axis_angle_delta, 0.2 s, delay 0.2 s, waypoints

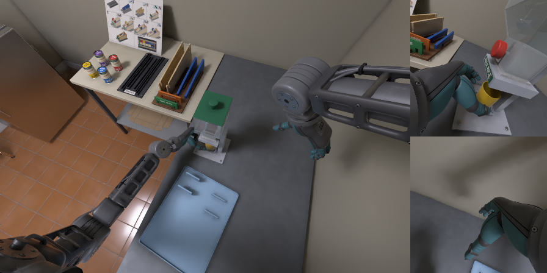R 511 -133 372, 15 12 -98, -11 -99 -13, 96, tips 15 -12 123, 21 106 124, 4 106 125, -13 107 122. L 544 160 63, 24 -80 -54, -96 -28 1, 72, tips 15 -3 125, 24 -90 126, 6 -91 126, -10 -40 66. Base. Head 22 63. Camera 218 24 804, 42 17 -89, 38 -93 0

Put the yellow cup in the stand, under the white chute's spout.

left position: -1.3 5.9 4.0; gripper: 7.3; thumb: 0.0 0.0 0.0; index: 0.0 0.0 0.0; middle: 0.0 0.0 0.0; ring: 0.0 0.0 0.0
base: 0.0 0.0 0.0
head: -0.1 0.0
